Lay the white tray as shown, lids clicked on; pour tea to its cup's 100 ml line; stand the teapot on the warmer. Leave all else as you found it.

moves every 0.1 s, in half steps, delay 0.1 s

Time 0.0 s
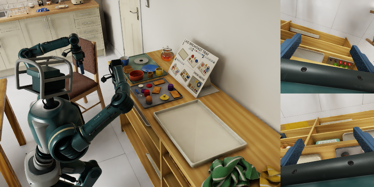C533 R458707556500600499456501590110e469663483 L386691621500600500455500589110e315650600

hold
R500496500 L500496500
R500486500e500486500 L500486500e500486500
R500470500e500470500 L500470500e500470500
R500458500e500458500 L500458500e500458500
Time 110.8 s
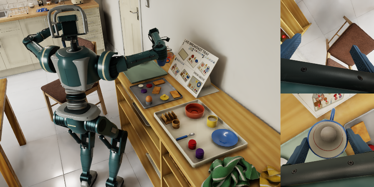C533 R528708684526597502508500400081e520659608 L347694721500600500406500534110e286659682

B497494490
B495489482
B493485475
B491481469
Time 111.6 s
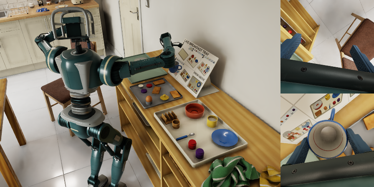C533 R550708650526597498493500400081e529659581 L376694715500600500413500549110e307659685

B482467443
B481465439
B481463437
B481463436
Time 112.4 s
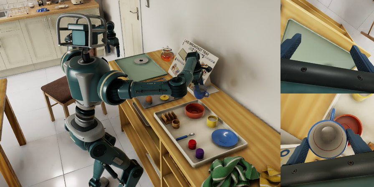C533 R578708567524597490460500408081e534659504 L436694686500600500434500575110e364659680

B482466442
B484469446
B485471450
B486473454
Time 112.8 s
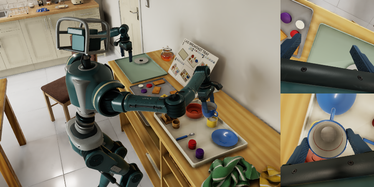C533 R581708521522597486445500417081e527659467 L462694663500600500448500585110e390659670

B488476460
B490481467
B492485473
B494488480
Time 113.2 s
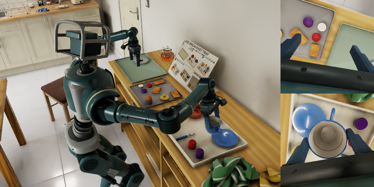C533 R578708489520597483435500424081e518659442 L477694645500600500459500591110e406659661

B497492487
hold
hold
hold
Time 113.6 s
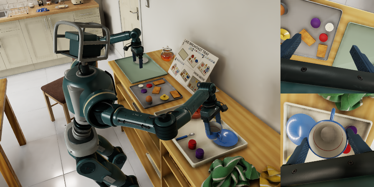C533 R576708479519597482432500427081e515659434 L482694638500600500463500593110e412659657

hold
hold
hold
hold
R516510513
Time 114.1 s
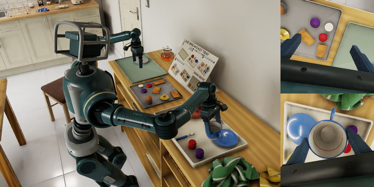C533 R576708479519597482432500427081e515659435 L482694639500600500463500593110e412659657

R535524524
R551536537
R560540542
R563544546
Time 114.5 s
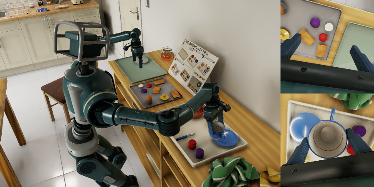C533 R583712483519597482432500427081e519661442 L482694639500600500463500593110e412659657

R563544544
R555538540
R543530532
R525528518
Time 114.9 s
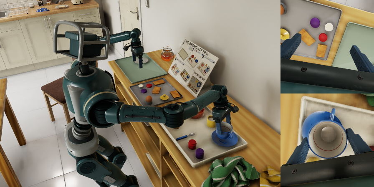C533 R594721492518597482432500427081e525665459 L482694639500600500463500593110e412659657

R510530506
R502528500
R500522500500500500515
R498512500
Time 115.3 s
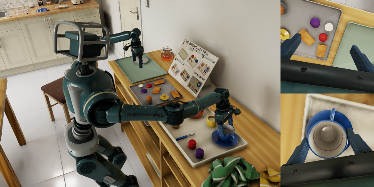C533 R599727495519597482432500427081e526669464 L482694639500600500463500593110e412659657

hold
hold
hold
hold
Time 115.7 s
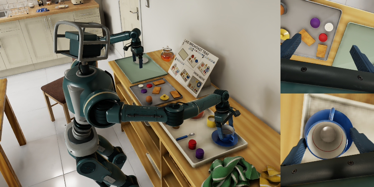C533 R599730495519597482432500427096e526669464 L482694639500600500463500593110e412659657

hold
R500470500
R498442492500498502514
R490428459502482508500
R483436418502466514500
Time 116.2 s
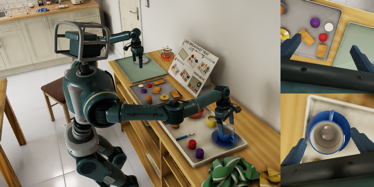C533 R598723494519597482432500426098e525667463 L482694639500600500463500593110e412659657

R479452386504464516500
R475470376503468514500
R474482374503472512500
R474488373502472510500
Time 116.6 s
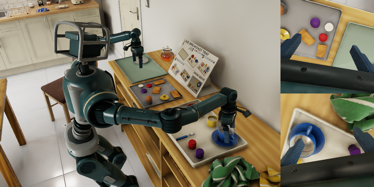C533 R593712470512599489454496411110e521662446 L482694639500600500463500593110e412659657

R475494370504474509500
R476498372504474509500
R476506372504470509500
R475512378505466511500
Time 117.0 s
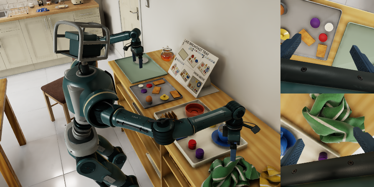C533 R588711443506600495473497404110e513663431 L482694639500600500463500593110e412659657

R480516404504468509500
R488518437504472507500
R495512470503482505500
R498504492
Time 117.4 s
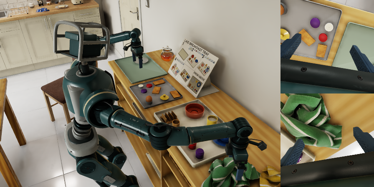C533 R584715424500600500495500400110e509664426 L482694639500600500463500593110e412659657

R500500500
hold
B500500501
B500500509
B500500523
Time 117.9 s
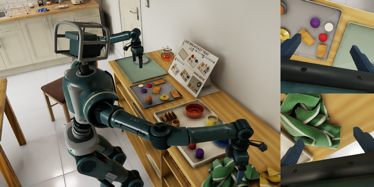C533 R584715424500600500496500400110e510665427 L482694639500600500463500593110e412659657

B500500539
B500500553
B500500563
B500500569
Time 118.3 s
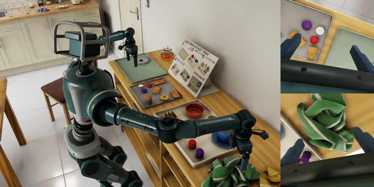C533 R594715442500600500507500400110e519665437 L470694645500600500453500588110e398659656

B500500571
B500500568
B500500560
B500500549
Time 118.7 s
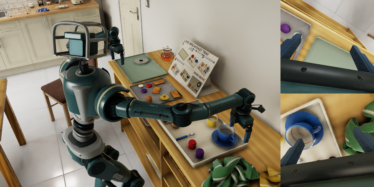C533 R606715481500600500527500404110e535665460 L443694654500600500436500577110e371659650

B500500536
B500500520
hold
hold
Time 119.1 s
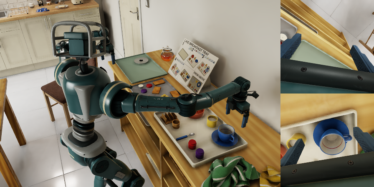C533 R610715503500600500538500407110e541665474 L428694656500600500428500569110e357659644

hold
hold
hold
R500520498
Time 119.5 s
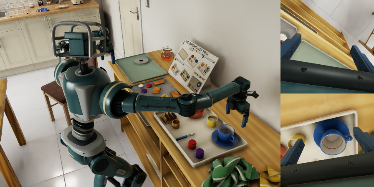C533 R610715502500600500537500407110e541665474 L429694656500600500428500569110e357659644

R501542498
R503558497
R501564498
R501562498
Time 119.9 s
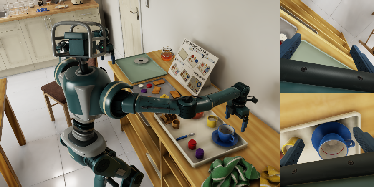C533 R610722502500600500537500407110e541667474 L429694656500600500428500569110e357659644

R501556498
R500542500
R500530500
R500524500
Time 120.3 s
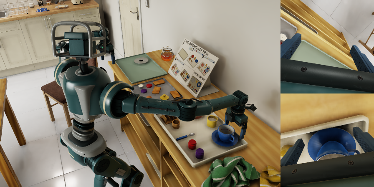C533 R610734501500600500537500407110e541672474 L429694656500600500428500569110e357659644

R500524500
R500526500
R500524500
R493514498
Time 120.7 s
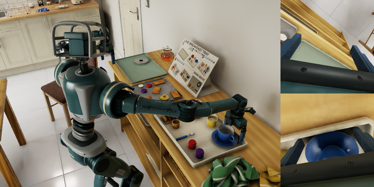C533 R610740501500600500538500407110e541674475 L429694656500600500428500569110e357659644

R486504493
R485500491
R487500491
R489500488
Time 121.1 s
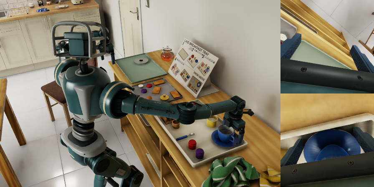C533 R608741501500600500538500407110e540674472 L429694656500600500428500569110e357659644

R491500488
R497500495
R504500499
R505500503
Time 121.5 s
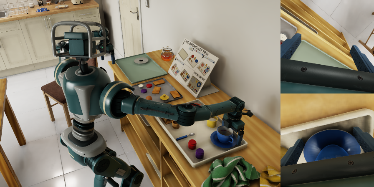C533 R607741499500600500537500407110e539674468 L429694656500600500428500569110e357659644

hold
hold
hold
R502472501
R504442501
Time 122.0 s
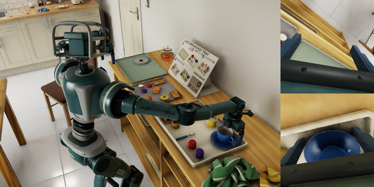C533 R607741499500600500537500407110e540674469 L429694656500600500428500569110e357659644

R502414500
R493404506500500500495
R465420542503510503500
R432448581504520507500
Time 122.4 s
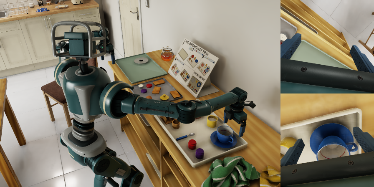C533 R607725500500600500538500407109e539669468 L429694656500600500428500569110e357659644

R415466602504524509495
R409472606507524511500e499488502
R408478608507524511495
R408482608505524511500
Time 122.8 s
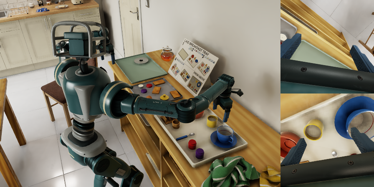C533 R591716519495600504522505403100e539666466 L429694656500600500428500569110e357659644

R408486608505524511495
R408488610505522511500
R408492610505522511495
R408496608505522511500
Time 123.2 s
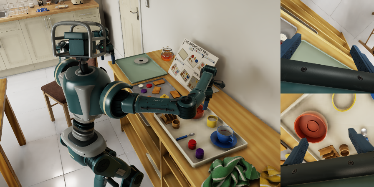C533 R574713538491599508507508401090e541666472 L429694656500600500428500569110e357659644

R408498608503522512495e511496561
R408500608503522512500e509494568 Le500500500
R410506608503522512495e506500571
R409510606503522512500e502502580
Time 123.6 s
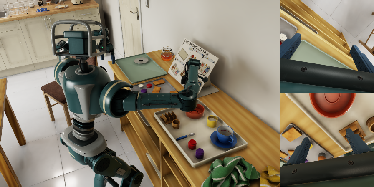C533 R552712565485598512488511401080e543665486 L429694656500600500428500569110e357659644

R409510606503522512495e498500581
R411512605503522512500e493506586
R412516607501522512495
R411522605501522512500
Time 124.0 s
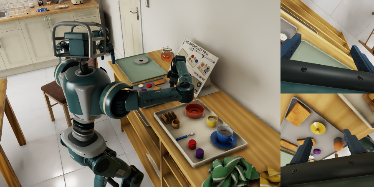C533 R533714587479596517471511405070e542666503 L429694656500600500428500569110e357659644

R411526605501522512495
R413528605501522512500
R413532605501522512496
R413534603501522512500
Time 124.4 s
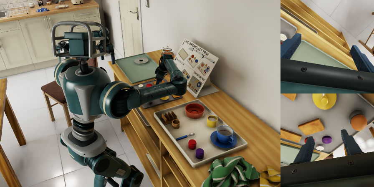C533 R514719610474594520456507411060e536669524 L429694656500600500428500569110e357659644

R415540602501522512500
R419540597501522512500
R435536578501518510500
R455528557500512508500
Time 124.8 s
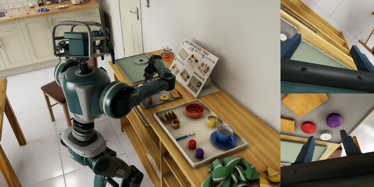C533 R495727631469592525441502419056e523674544 L429694656500600500428500569110e357659644

R479516530501506504500
R495504512
hold
hold
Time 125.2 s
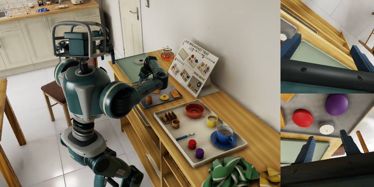C533 R489731639467591527437500422056e516677551 L429694656500600500428500569110e357659644

R492506508
R484510517
R480512519
R484512517
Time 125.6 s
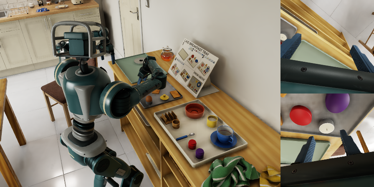C533 R487732642467591527437500422056e514677552 L429694656500600500428500569110e357659644

R490522509
R497532503
R500536500
R500530500
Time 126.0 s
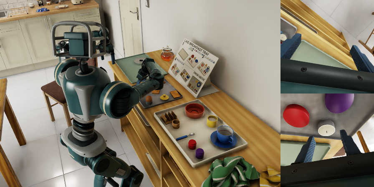C533 R485738643467591527437500422056e510680554 L429694656500600500428500569110e357659644

R500516500
R500506500
hold
R500500500500502500497
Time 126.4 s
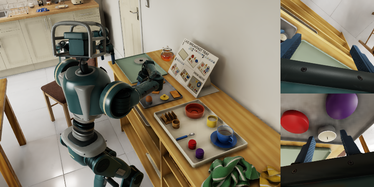C533 R485741643467591527437500422056e510682555 L429694656500600500428500569110e357659644

hold
R500500500500500500497
hold
R500500500500500500497
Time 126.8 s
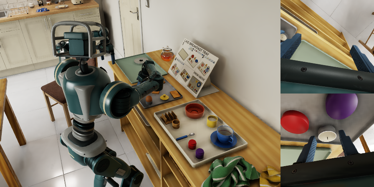C533 R485741643467591527437500423051e510682554 L429694656500600500428500569110e357659644

hold
R500500500500500500497
hold
R500500500500500500497
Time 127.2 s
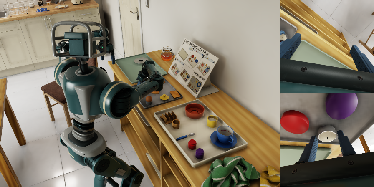C533 R485741643468591527437500423045e510682554 L429694656500600500428500569110e357659644

hold
R500500500500500500497
hold
R500500500500500500497
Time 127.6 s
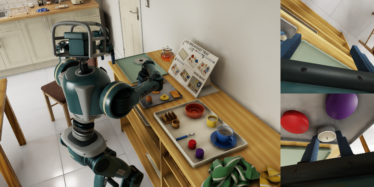C533 R485741643467591527437500423038e510682554 L429694656500600500428500569110e357659644

hold
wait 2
R500486500
R505468495
R525450475500504500500
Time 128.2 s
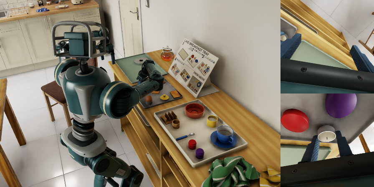C533 R485739643467591527437500423037e510681554 L429694656500600500428500569110e357659644

R546442453500508500500
R562448437500508500500
R569460429500506500500
R571472424498504500500
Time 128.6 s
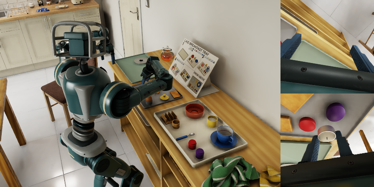C533 R493729635469591529433501426037e522675545 L429694656500600500428500569110e357659644

R571480424498504500500
R573484423500504500500
R573486422500504500500
R573488422500504502500
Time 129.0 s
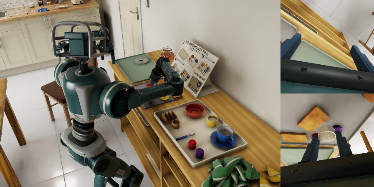C533 R511724616470591530430501428037e534673528 L429694656500600500428500569110e357659644

R573488423499504502500
R575492423498504500500
R575494423500504498500
R575496421500504500500
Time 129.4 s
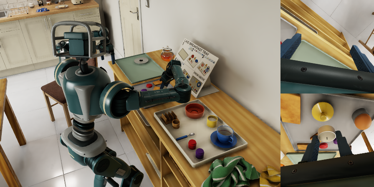C533 R527721600471591531428500431037e541672510 L429694656500600500428500569110e357659644

R575498421498504500500
R573500423498504500500
R573500423500504500500
R575502421500506500500
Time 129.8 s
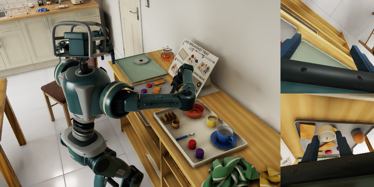C533 R542721583472591531426500433037e543672494 L429694656500600500428500569110e357659644

R575504421500506500500
R575506423500506498500
R574510425500506498500
R562514435498508500500e493496463
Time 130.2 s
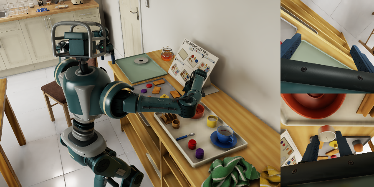C533 R558722566473591533423501436037e542673481 L429694656500600500428500569110e357659644

R547514451498508500500e496494476
R528508474
R510504491
hold
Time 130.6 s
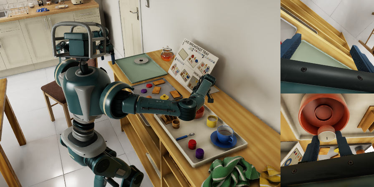C533 R567724558474591533421500439037e541672476 L429694656500600500428500569110e357660644

hold
R503510497
R509522494
R507536494
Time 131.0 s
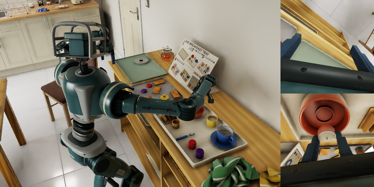C533 R567725557474591533421500439037e541672476 L429694656500600500428500569110e357660644

R501548498
R500550500
R500542500
R500532500
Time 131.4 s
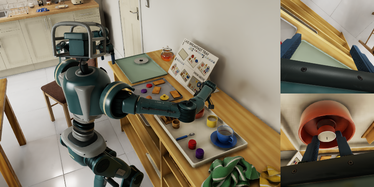C533 R568735557474591533421500439037e541675476 L429694656500600500428500569110e357660644

R500524500
R500512500
hold
hold
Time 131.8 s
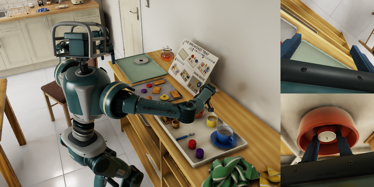C533 R568739557474591533421500439037e541677477 L429694656500600500428500569110e357660644

hold
R500500500500500500515
hold
hold
hold
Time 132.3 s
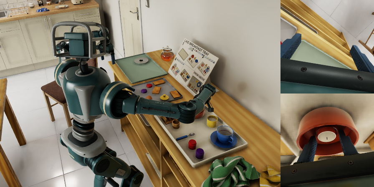C533 R568739556474591533421500439052e541677477 L429694656500600500428500569110e357660644

hold
hold
R500488500
R500474500
R500460500
